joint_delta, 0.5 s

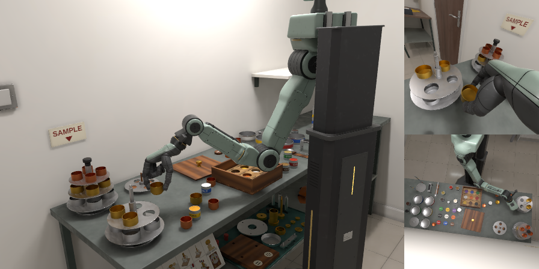R joints -80 20 106 -1 -84 35, 158 629 127, -29 23 -93, 61 79 0, 28, tips 19 23 149, 19 86 150, 8 54 76, -14 52 68. Torso joints 634. Camera -950 967 657, 86 -42 -28, -44 -89 -4

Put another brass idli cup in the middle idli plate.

R338575393268463795485t501510499i501489498m500500500r500500500
